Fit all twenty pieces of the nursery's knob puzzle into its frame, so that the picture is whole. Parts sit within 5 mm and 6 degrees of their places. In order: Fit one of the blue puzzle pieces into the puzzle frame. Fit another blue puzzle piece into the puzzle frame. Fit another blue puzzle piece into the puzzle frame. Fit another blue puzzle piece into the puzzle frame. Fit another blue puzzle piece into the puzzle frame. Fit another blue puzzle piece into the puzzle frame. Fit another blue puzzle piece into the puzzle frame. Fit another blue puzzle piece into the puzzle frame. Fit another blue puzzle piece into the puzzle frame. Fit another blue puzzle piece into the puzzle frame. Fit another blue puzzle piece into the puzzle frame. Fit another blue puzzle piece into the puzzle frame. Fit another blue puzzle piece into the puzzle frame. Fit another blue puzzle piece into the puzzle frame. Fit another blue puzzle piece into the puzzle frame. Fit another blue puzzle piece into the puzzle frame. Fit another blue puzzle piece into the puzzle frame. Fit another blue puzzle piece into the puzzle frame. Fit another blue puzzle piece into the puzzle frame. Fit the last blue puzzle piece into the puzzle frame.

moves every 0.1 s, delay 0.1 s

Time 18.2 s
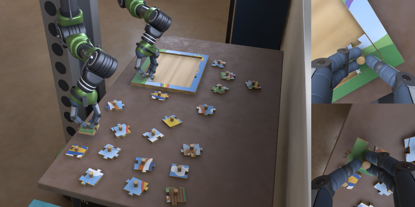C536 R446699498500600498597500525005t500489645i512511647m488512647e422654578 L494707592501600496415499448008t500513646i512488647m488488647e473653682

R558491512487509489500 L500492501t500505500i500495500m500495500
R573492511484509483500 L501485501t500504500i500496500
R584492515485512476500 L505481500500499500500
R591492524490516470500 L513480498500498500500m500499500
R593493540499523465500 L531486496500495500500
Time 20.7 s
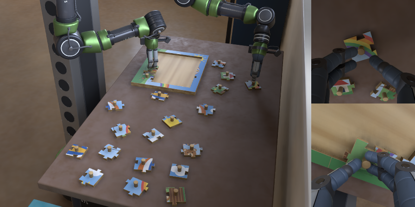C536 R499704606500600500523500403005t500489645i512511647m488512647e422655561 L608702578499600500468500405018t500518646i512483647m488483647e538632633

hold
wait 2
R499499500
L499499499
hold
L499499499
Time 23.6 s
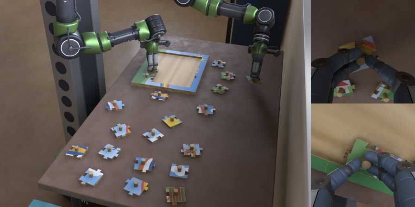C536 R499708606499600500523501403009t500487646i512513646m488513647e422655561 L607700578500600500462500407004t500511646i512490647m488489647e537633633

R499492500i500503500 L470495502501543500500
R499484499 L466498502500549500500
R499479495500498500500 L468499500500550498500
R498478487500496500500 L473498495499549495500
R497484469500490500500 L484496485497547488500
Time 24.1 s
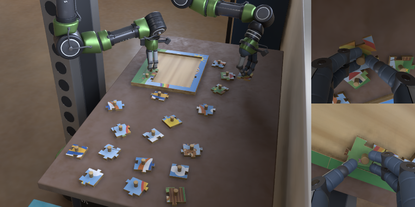C536 R499703605499600500524501403017t500482645i512517646m488517647e422655561 L595698579503600499414502449004t500511646i512490647m488489647e534634631

R498492450500486499500 L494494477494545482500
R508498437500484494500 L499492471493546477500
R521499431500486488500 L497492471495548476500
R535500425498488481500 L492493475499553475500
R545500418494489477500 L487494480503558476500
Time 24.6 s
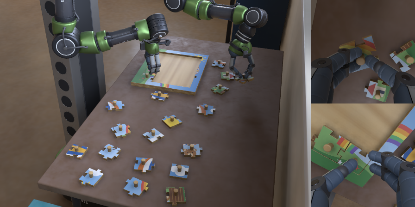C536 R504700579510599502543497410017t500482645i512517646m488517647e421655564 L593695567527594481407531521004t500511646i512490647m488489647e526638627

R547500408488487475500 L479497488508563478500
R544500398481483476500 L472498494513565480500
R534500389474477481500 L463500502518565484500
R522500383469471488500 L456500509522563488500
R506499382466465498500 L448502516524559493500
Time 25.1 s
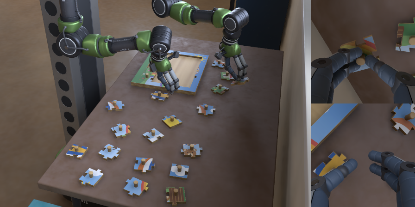C536 R521700541540591487557465426017t500482645i512517647m488517647e430656564 L583695564529590469464540584004t500511646i512490647m488489647e511645629

R491499384467461507500 L443503521525555497500
R477498393472460516500 L438504525524551501500
R466498402478462523500 L435504528523547504500
R459498414486467527500 L433505531521543506500
R456498425493472528500 L433505533519541508500
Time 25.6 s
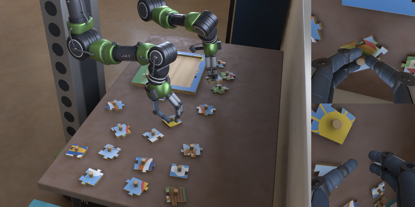C536 R515700495538589475589457484017t500482645i512517647m488517647e441655556 L557697574512598485538509592004t500511646i512490647m488489647e496652639

R456498435500477527500 L438505529515542507500
R458498443505481525500 L445503523511545506500
R461498450509484522500 L454502515506548503500
R464498454512487519500 L460500509503551502500
R471499452512486514500 L463500506501552501500
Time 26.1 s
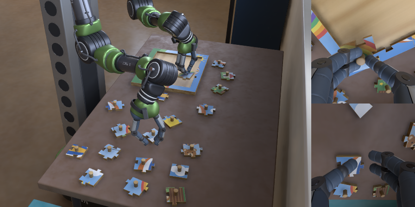C536 R495700468508599490599493515017t500482645i512517647m488517647e451651541 L532698584500600500590499543004t500511646i512490647m488489647e484656656

R478499446509485510500 L463500504500553501500
R485501438505482506500 L463500504500553500500
R490503435502480503500 L464499504499553500500
R494505444500483501500 L465499504499551500500
R497505459499487500500 L467500504499548500500
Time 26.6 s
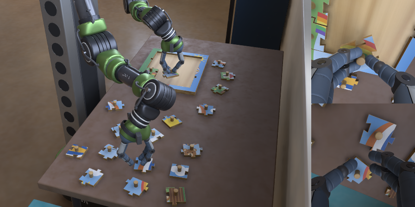C536 R488701445500600501593500536017t500482645i512517647m488517647e457641522 L518698586500600501597500475004t500511646i512490647m488489647e479655674

R499503478 L474505503499539500500
R500501491 L482510503500528500500
L490515503500516501500
L495515502
L498511501
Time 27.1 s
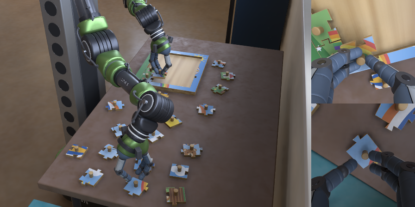C536 R487703437500600500590500544017t500482645i512517647m488517647e458639518 L509702586501600501575500434004t500511646i512490647m488489647e478653682

hold
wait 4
L500500502
hold
L500500502
hold
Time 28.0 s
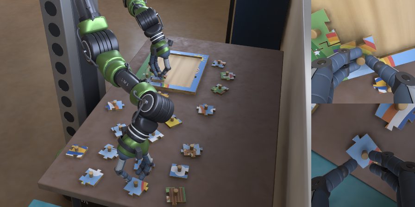C536 R487703437500600500590500544017t500482645i512517647m488517647e458639518 L509704587500600501575501433004t500511646i512490647m488489647e477653682

hold
R500504502 L500501503499499499500
R500511502 L500502504499498498500
R500517502 L499503504
R500518502t500504500i500496500m500495500 L499503503
R500513501i500495500m500494500 L499504502
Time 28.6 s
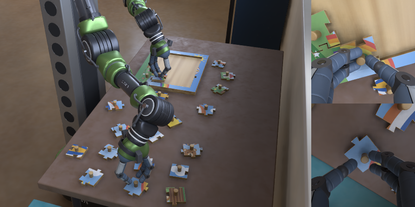C536 R488708437500600500590500544017t500483645i512516647m488516647e459639518 L509705587502600500576499435004t500511646i512490647m488489647e477653684

R500506501t500504500 L500504501
Rt500504500i500495500m500494499 L500504501
Rt500504500i500495500m500494499 L500504501
Rt500499500i500495500m500499500
Rt500501500i500499500m500499500
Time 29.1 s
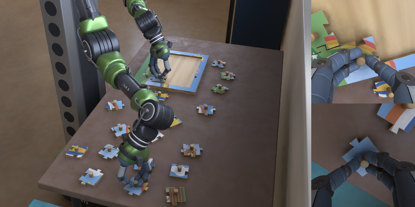C536 R488710437500600500590500544006t500487646i512510647m488510647e459639518 L509707587502600500576499435004t500511646i512490647m488489647e477653684

R499499501 L499500501
Rm500499499
hold
hold
R500488501 L500502501502500499500
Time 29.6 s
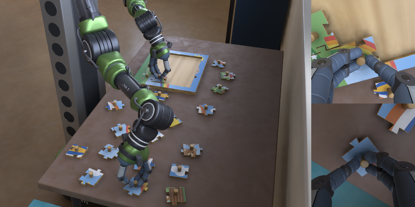C536 R488710437500600500590500544006t500487646i512510647m488510647e459639518 L509707587502600500576499435004t500511646i512490647m488489647e478653684

R500477502 L499503500504500498500
R504468506500502500500 L499503500
R509468513500507500500m500499500 Lt500501500i500499500m500499500
R521477528500517500500 Lt500503500i500497500m500497500
R534487541499526499500 L500498501t500504500i500496500m500496500
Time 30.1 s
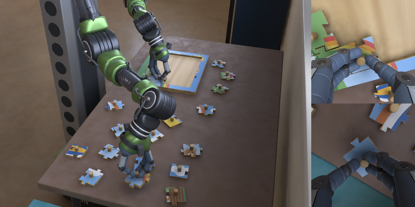C536 R490699441500600500593500537006t500487646i512510647m488511647e459640520 L509708587503600504576500435006t500512646i512489647m488489647e478653682

R551493544496531494500t500502499 L500491501t500505500i500495500m500495500
R564493540491532488500 L501484501t500505500i500495500m500495500
R573492534488532481500 L506479502500497500500m500497500
R578491533488534476500 L514478503500493499500
R577492540493540471500i500499499 L532484506499484499500
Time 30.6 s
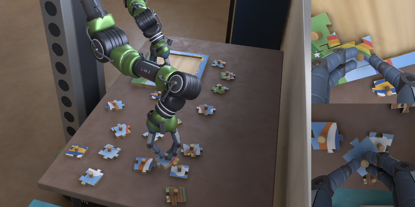C536 R518696456516597484598483493006t500487645i512511647m488511647e466640526 L511702588503600503578500437018t500518646i512483647m488483647e478654681

R574493550499547469500 L551491510498475500500
R563495566509554471500 L568497513498467500500
R550497580518558475500 L578499514498463500500
R531499594526558484500 L583499515498461499500
R513502604530555493500 L584499516499460499500
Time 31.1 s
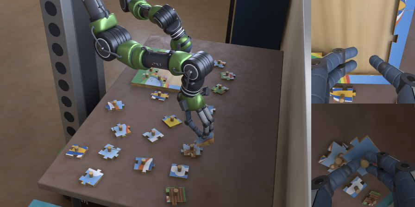C536 R544695483533590473554458427006t500487645i512511647m488511647e466645537 L538700592501600502597499477018t500518646i512483647m488483647e477655669

R493504609531548503500 L584499516499459499500
R476506611529541510500 L584500515499459500500
R460507608524534517500 L582502515499460500500
R452507604519529520500 L578504514499463500500
R460505596513531516500 L562505511499470499500
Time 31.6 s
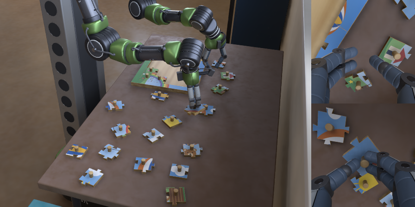C536 R534697529509599494502494400006t500487645i512511646m488511647e453652553 L573701598499600500594500534018t500518646i512483647m488483647e494654650

R474503589508536509500 L544505508500478499500
R484501586504541503500 L524504505500488499500
R487500584502543500500
R486499582501543499500
R485500578501541498500
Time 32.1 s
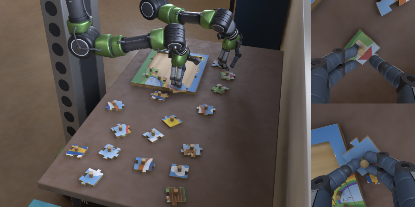C536 R526698566498600499448498415006t500487645i512511646m488511647e433656564 L585703600500600500585500552018t500518646i512483647m488483647e502652645

R487505563501533498500
R490510545501524498500
R494514525
R497514511501506499500
R498510503
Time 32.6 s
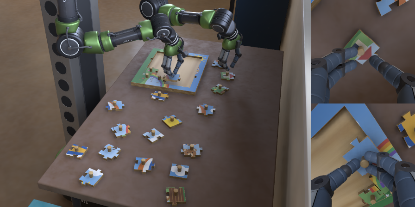C536 R522702584500600499423499436006t500487645i512511646m488511647e424656563 L585703600500600500585500552018t500518646i512483647m488483647e503652645

R499505501
hold
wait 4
R499500499 L499499499
hold
hold
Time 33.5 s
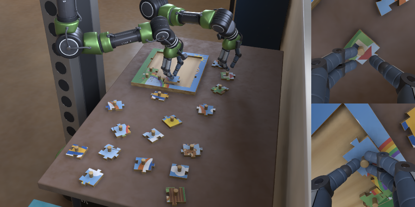C536 R522704584500600500423500436006t500487645i512511646m488511647e423656563 L585703599500600500586500552018t500518646i512483647m488483647e503652645

hold
R500500500502500499500 L499506501
R500501501505499499500 L499513502
R500503501 L499519502
R499505501 L499520501t500495500i500505500m500505500
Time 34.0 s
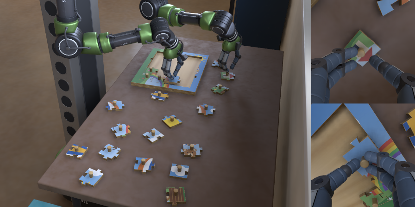C536 R522704584501600504423503436006t500487645i512511646m488511647e423655563 L585706600500600500586500552018t500518646i512483647m488483647e502652645

R499505500 L499514500t500494500i500506500
R499505500 L499507500m500506500
Lt500494500i500506500m500506500
Lt500494500i500506500m500506500
Lt500499500i500503500m500501500
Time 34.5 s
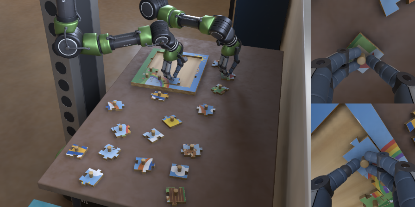C536 R522706584501600504423503436006t500487645i512511646m488511647e422655563 L585710600500600500586500552005t500511646i512489647m488490647e502652645

R499500500 Lt500499499i500501499m500501499
hold
hold
hold
hold
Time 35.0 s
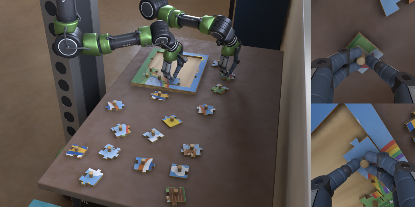C536 R522706584501600504423503436006t500487645i512511646m488511647e422655563 L585710600500600500585500552005t500512646i512490647m488490647e502652645

R500501501 L499488500
R500503501t500501500i500499500 L499477501
R500503500t500501500i500499500m500499500 L495468503
Rt500499500i500501500m500501500 L487467508
R499500500t500498500i500502500m500502500 L472476517500502500500
R499498501t500496500i500504500m500504500 L456487527500503500500
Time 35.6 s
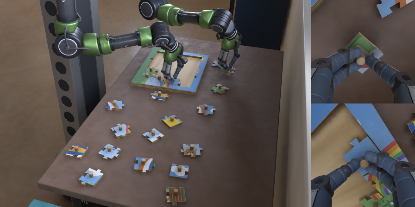C536 R523707584501600504423503436007t500487646i512511647m488511647e423655563 L582700601501600500586500552005t500512646i512490647m488490647e499653647

R499492501t500495500i500505500m500505500 L443496536500505501500
R499485500i500505500m500505500 L436499540500505501500
R499480494499501501500t500498500 L433500542501506500500
R500480486499502501500 L432500542501506500500
R500486467499505501500 L432499543500506500500
